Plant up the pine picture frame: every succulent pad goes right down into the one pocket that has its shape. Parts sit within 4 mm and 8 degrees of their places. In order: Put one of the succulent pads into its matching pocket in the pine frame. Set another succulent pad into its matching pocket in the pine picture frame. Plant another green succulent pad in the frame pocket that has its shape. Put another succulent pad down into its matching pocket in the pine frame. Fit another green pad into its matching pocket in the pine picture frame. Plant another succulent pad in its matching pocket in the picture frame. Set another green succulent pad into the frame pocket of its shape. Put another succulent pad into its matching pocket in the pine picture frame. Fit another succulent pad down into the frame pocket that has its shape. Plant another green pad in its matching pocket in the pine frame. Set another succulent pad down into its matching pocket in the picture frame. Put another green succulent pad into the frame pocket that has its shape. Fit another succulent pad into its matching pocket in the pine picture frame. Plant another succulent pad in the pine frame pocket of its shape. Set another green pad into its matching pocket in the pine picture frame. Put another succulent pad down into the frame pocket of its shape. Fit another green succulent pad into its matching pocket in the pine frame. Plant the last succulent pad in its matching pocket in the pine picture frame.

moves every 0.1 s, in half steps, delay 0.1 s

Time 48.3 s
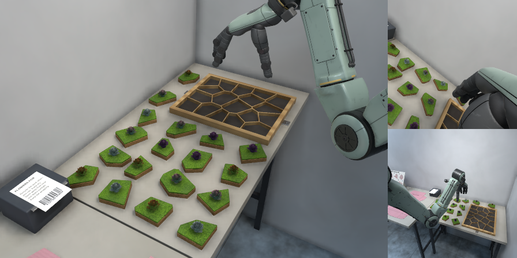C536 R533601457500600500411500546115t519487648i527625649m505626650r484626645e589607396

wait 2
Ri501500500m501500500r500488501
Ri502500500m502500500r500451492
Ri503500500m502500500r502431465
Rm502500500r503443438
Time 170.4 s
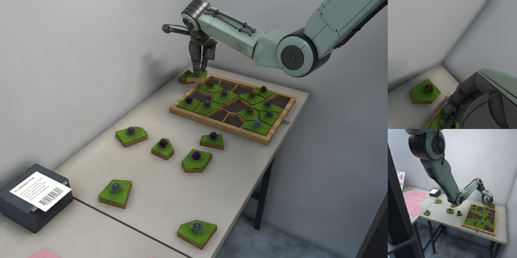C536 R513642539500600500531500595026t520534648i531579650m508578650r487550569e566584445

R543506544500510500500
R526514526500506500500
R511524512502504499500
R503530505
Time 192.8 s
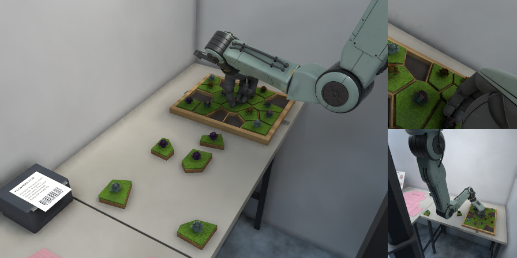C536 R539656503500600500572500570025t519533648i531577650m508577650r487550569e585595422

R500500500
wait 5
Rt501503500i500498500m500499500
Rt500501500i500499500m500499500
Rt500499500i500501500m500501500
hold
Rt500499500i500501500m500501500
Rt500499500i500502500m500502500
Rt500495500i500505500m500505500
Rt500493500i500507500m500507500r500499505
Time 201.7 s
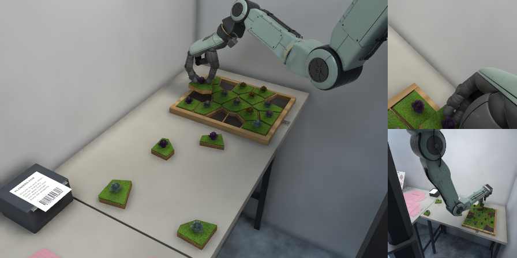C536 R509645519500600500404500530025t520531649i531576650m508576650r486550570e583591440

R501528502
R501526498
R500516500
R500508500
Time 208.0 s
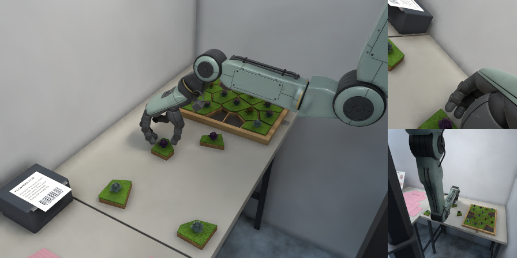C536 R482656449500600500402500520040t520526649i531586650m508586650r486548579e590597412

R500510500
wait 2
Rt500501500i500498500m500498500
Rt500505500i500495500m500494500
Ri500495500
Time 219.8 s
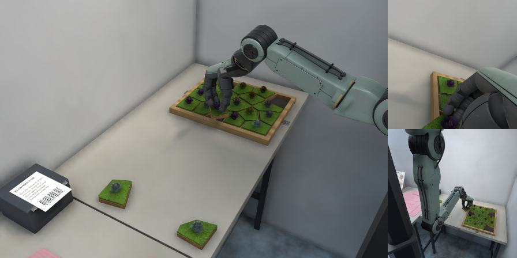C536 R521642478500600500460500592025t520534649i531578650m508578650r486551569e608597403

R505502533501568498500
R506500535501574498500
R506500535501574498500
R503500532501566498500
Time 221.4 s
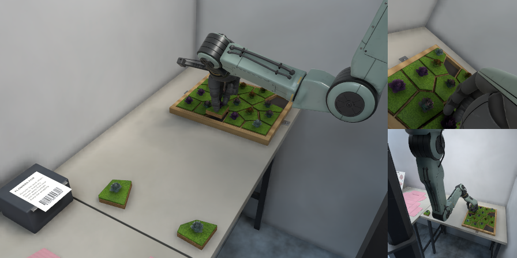C536 R523650489500600500540500592025t520534649i531578650m508578650r486551569e589597415

R501506498500494500500
R501510498
R500512500
R500510500
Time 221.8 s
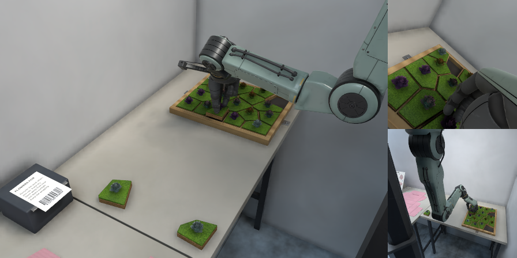C536 R523652489500600500537500593025t520534649i531578650m508578650r486551569e589597415

R500510500
R500510500
R500510500
R500510500
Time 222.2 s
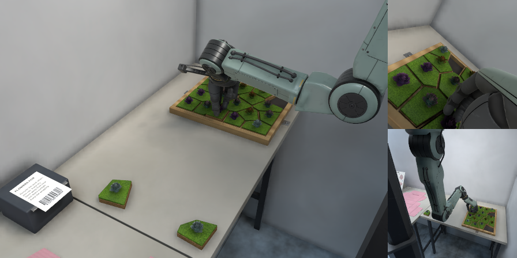C536 R523655489500600500537500593025t520534649i531578650m508578650r486551569e589597415

R500510500
R502506501
hold
Rt501506499m500496499
hold
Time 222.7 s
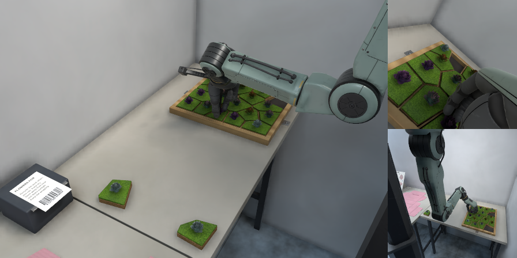C536 R524656489500600500537500593025t520533649i531578650m509578650r486551569e590597415

Rt501505499i499497500m500497499
Rt500502500i500499500m500499500
Rt499500500i500501500m500501500
Rt500499500
Ri500501500m500501500
Rt500499500i500501500m500501500
Rt500497500i500503500m500503500
Rt500495500i500506500m500506500r500499503
Rr500499506
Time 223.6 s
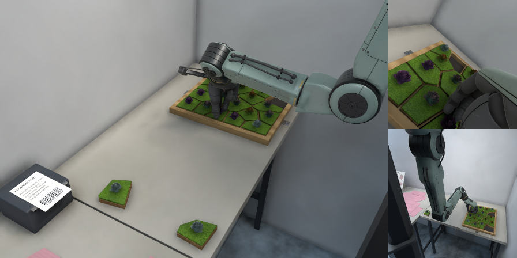C536 R524656489500600500537500593034t520529649i531583650m509583650r486550570e590597414

Ri499503500r500499507
Rr500499506
Rr500499504
hold
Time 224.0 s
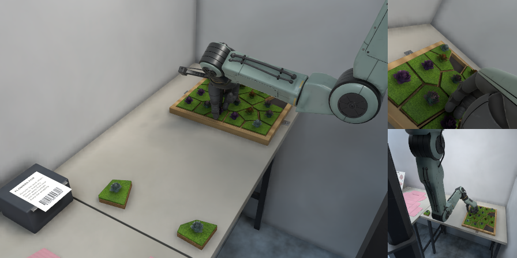C536 R524656489500600500537500593040t520527649i531585650m509585650r486549578e590597414

R500490500
R500478500r500500501
R499466498
R497458497500498500500
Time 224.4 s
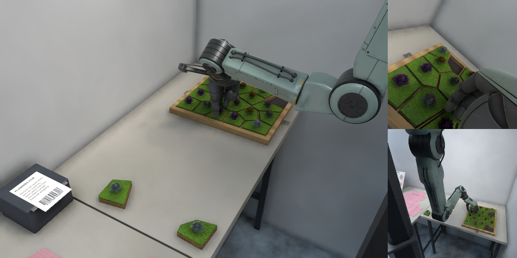C536 R523651489500600500537500593040t520527649i530586650m509586650r486549580e590597414

R491462489500492500500
R480474475500482500500
R462486451500468500500
R447496432500456500500
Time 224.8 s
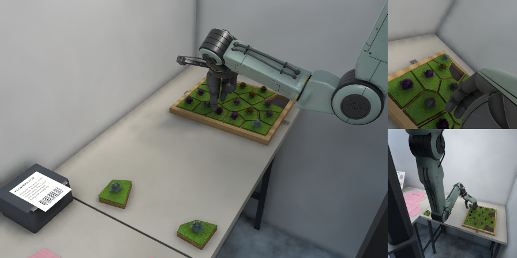C536 R519645483500600500524500597040t520527649i530586650m509586650r486549580e591597413

R433500416500444500500
R424502405498436499500
R419500401498432501500
R417500399498432501500
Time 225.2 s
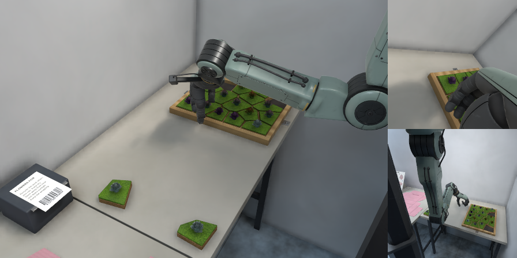C536 R502645463501600501477500597040t520527649i530586650m509586650r486549580e595597409

R419500399498432501500
R419500399498430501500
R417500399497430503500
R417500399497432503500
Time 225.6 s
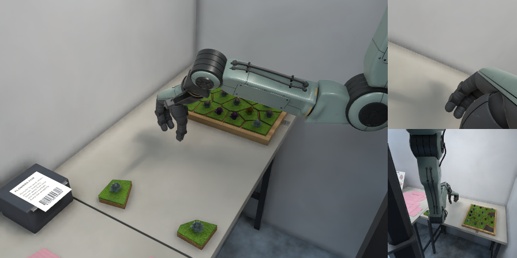C536 R485645441501600501431500573040t520527649i530586650m509586650r486549580e593597409

R419500399498432501500
R419500399498432501500
R420504402498434501500
R425506409498438501500
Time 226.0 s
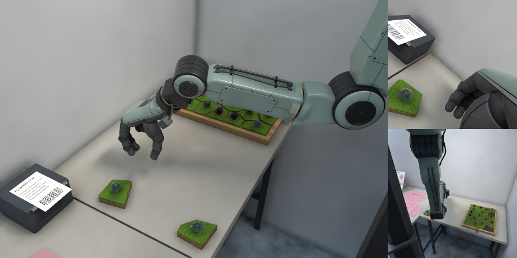C536 R465646416501600501403501524040t520527649i530586650m509586650r486549580e582596409

R438510426497450503500
R453512447497464503500
R472512467498478501500
R488508484498488501500
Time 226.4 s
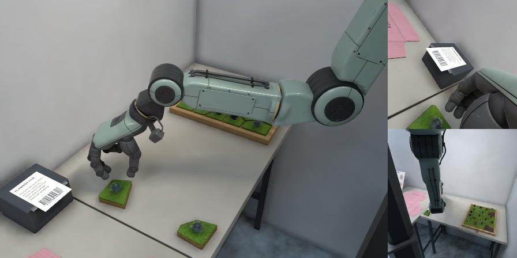C536 R456648406501600501400501501040t520527649i530586650m509586650r486549580e572594408

R497504495
hold
R499500502
hold
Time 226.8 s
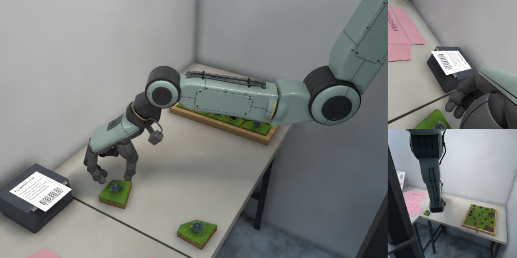C536 R456649405500600500400500499040t520527649i530586650m509586650r486549580e572594408

R500502500
R498510501
R498518501
R498528501
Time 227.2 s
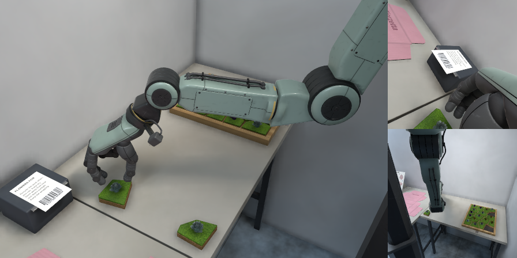C536 R456651405500600500400500499040t520527649i530586650m509586650r486549580e572593408

R498536499
R500532500
R500520500
R500510500
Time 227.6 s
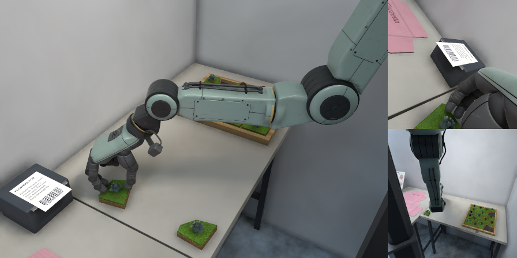C536 R455658405500600500400500499040t520527649i530586650m509586650r486549580e571593408

hold
hold
Rt500503500i500498500m500497500
Rt500506500i500494500m500494500
hold
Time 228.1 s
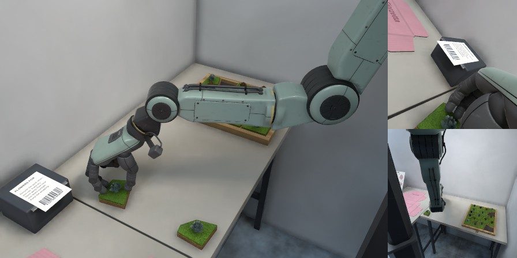C536 R455658405500600500400500499032t520530649i531582650m509581650r486549580e571593408

Rt500505500i500494500m500494500
Rt500500499i500494500m500494500
Rt500499500i500499500m500494500
Rt500505499i500498499m499499499r500500499
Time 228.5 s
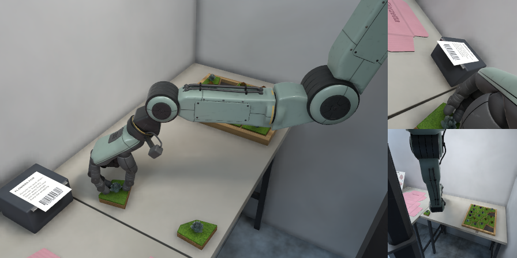C536 R455658405500600500400500499028t520530649i531578650m509576651r486549580e571593408

Rt501510498i500498499m499499498r500500496
R502498501m500500499
R500492500i499497499m500497499r500500496
R500480500t500507499i499496499r500500497
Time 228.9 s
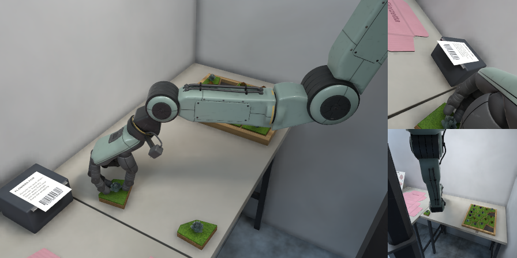C536 R456657405500600500400500499026t520533648i531578650m508578650r486549576e571593408

R500466500t500506499r500500497
R501454502r500501497
R511450512
R525452522500502500500r500501497
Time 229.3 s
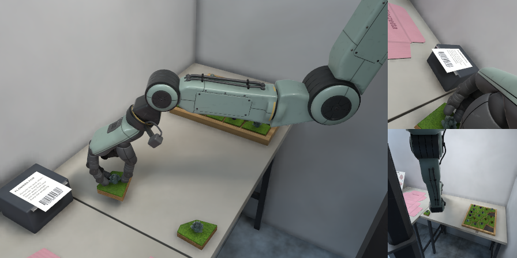C536 R457647407500600500400500499026t520533649i531578650m508577650r486550571e573594409

R546464541500506500500
R568476560501508498500
R584490575499508498500
R594498586500510500500
